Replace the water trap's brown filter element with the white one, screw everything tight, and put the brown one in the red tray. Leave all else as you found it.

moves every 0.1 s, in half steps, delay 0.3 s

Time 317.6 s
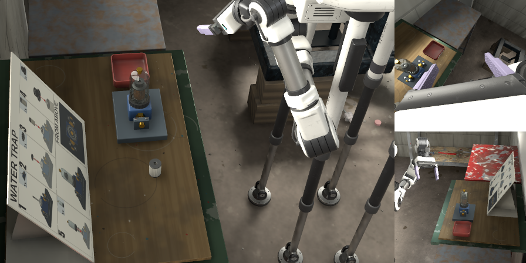C550 R531758569461564566565469569110e596798507

hold
B495498500
B483493500
B468486500
B459482500
B459482500
B469487500
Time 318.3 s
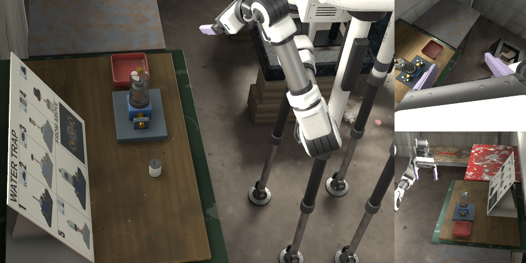C550 R536758571461564566565468569110e602798510

hold
hold
hold
hold
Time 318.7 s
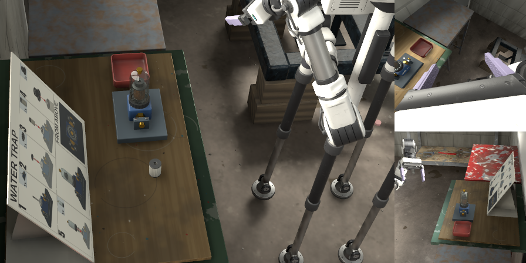C550 R550758579460564566565469570110e614798517

hold
hold
hold
hold
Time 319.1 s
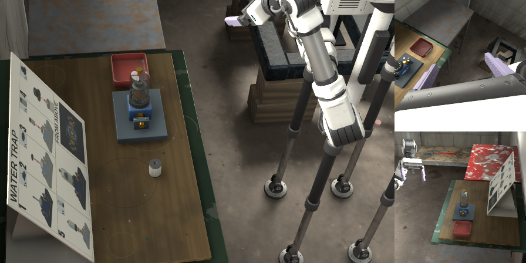C550 R548758578461564566565469569110e613798517

hold
R486506492490510506500
R468512484478518510493
R442520472470522508500e449476492
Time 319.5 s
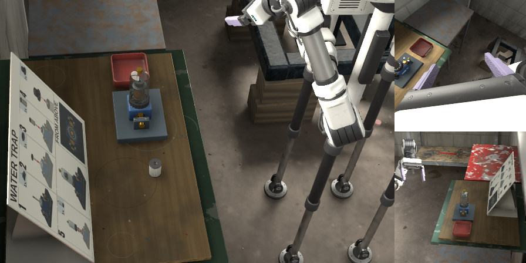C550 R548758578461564566565469569110e613798517

R427524463466520503487e469448494
R414528453464516495500e492412498
R406532446462512490481e500384504
R401534443461510487500e493372512
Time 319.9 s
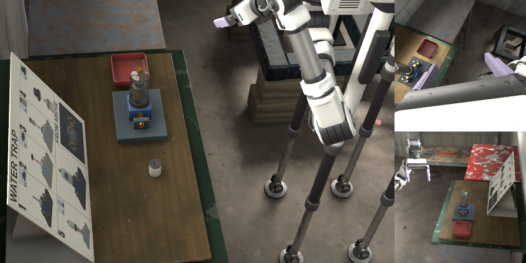C550 R538761573466574558575484564110e605793515

R399534442461510484494e475372520
R399532442462510485500e446394522
R399534442462510485494
R399532442462510485500
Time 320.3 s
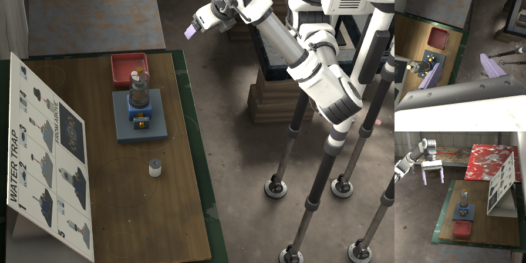C550 R519768562478589540580493560085e603769517

R401530443463512484495
R410528448465518485500
R422524455470524488500
R441518466477530492500
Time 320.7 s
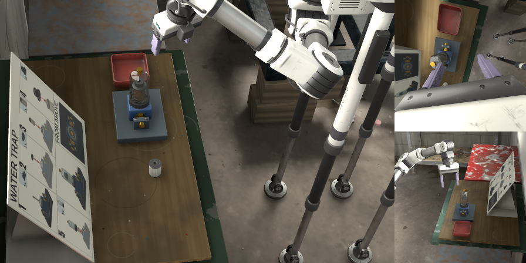C550 R499774551491598517584498554074e584757522

R458512476484530496500
R477506487489522499500
R491502495496508500497
R501500498500500500497
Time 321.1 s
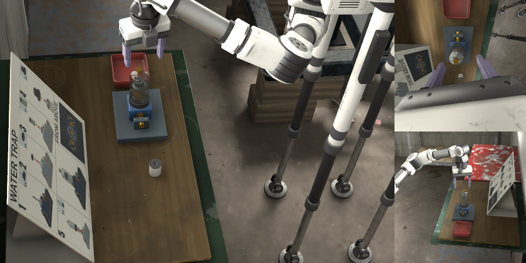C550 R486778543500600502593499536074e569754527

R501500498500500500497
R500500500500500500497
hold
hold
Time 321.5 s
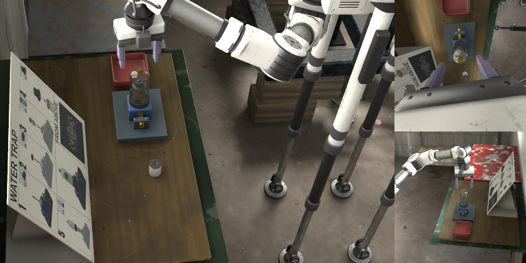C550 R485779543500600500594499533071e568754528

hold
R501514498499516502500
R502530497499532502495
R503552495500542500500e513514489
R500564496501542498500e518512489
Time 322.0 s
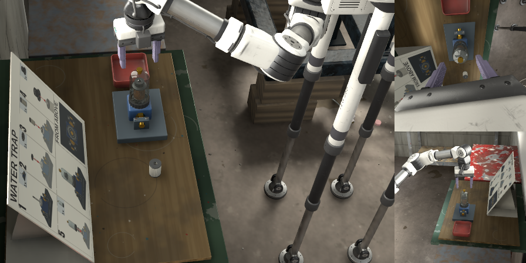C550 R485779543500600500595500532071e568754527

R501566498500542500500
R500560500500540500500
R500548500500540500500
R500532500500538500500
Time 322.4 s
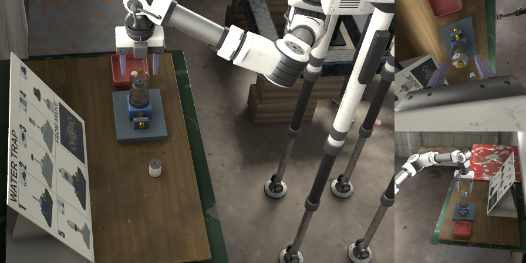C550 R486788542500600500600500508066e570757526

R500516500500526500500
hold
hold
R500500500500498500471
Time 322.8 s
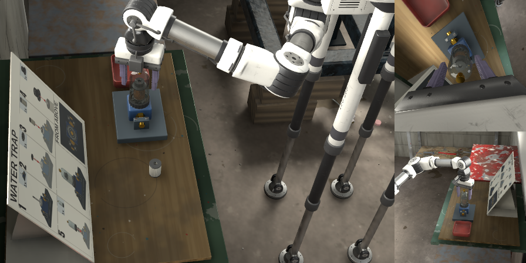C550 R486798542500600500598500480066e571763523

hold
hold
hold
hold
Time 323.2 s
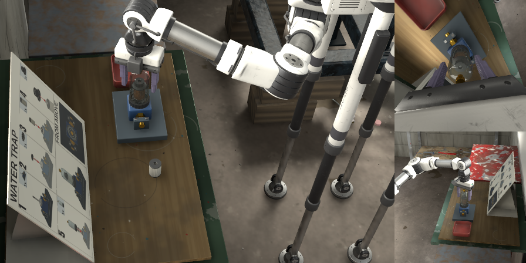C550 R485798542500600500597500475066e571763523

hold
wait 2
R500500500500456500500
R500500500500412500500
R500500500500386500500
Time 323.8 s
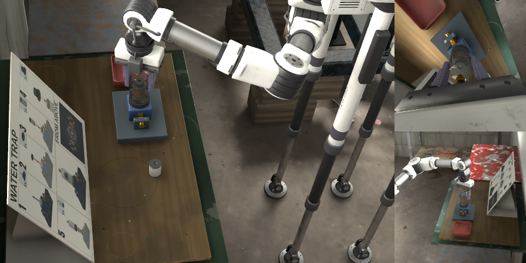C550 R486798542500600500597500475050e571763523

R500500500500386500500
R500500500500386500500
R500500500500386500500
R500500500500386500500
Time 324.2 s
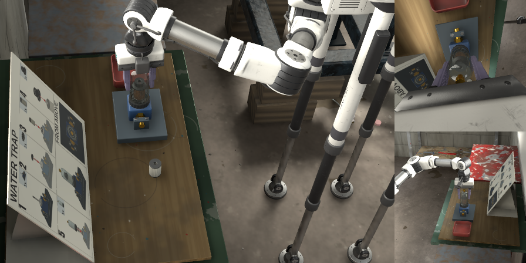C550 R486798542500600500591500543050e572759524

R500500500500386500500
R500500500500386500500
R500500500500386500500e502492504
R500500500501386498500
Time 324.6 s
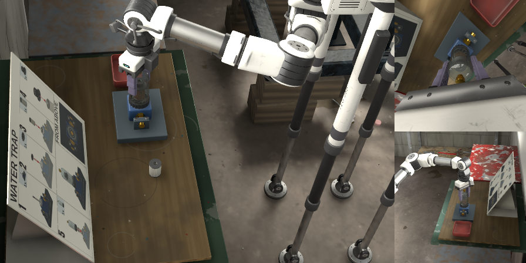C550 R486798542500600500533500595050e574754526

R500500500501386498500e497508498
R500500500500386500500e499504497
R500500500500386500500
R500500500501386498500e500500500
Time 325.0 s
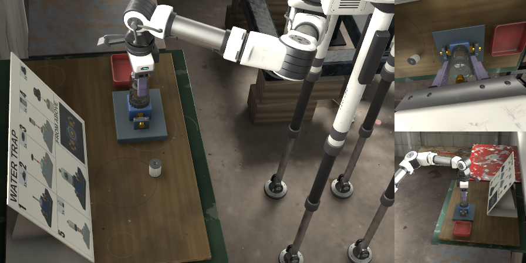C550 R486798542500600500464500593050e574752526

R500500500501386498500
R500500500500386500500e498512496
R500500500500386500500
R500500500501386498500e499498502
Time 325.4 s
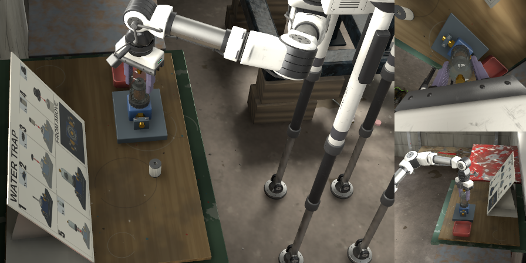C550 R486798542500600500408500539050e574752526

R500500500500386500500e500500500
R500500500500386500500
R499500502500394500511e503486506
R499500502500430500500
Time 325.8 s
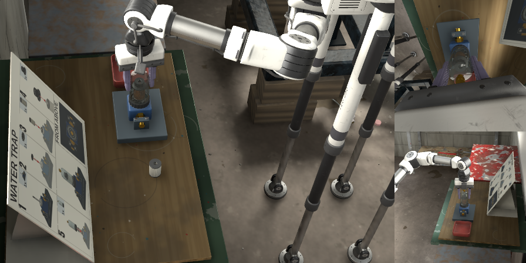C550 R486798542500600500412500452050e574752526

hold
R500500500502494501500
hold
R501500498500500500500
